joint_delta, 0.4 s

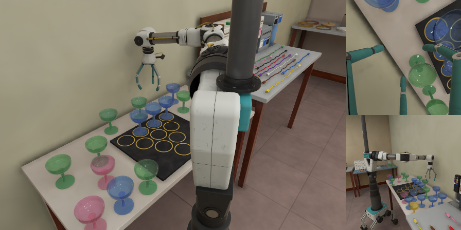R joints 65 87 -70 81 89 -82 -97, 424 -726 161, 0 -1 -100, -1 100 -1, 99, tips 0 -56 200, 48 28 200, -49 28 200. Torso joints 345. Base. Camera 26 456 771, 18 -82 -55, -98 -22 0

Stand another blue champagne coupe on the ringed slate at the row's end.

R498496499485503503489501t500500500i500500500m500500500 B444436501
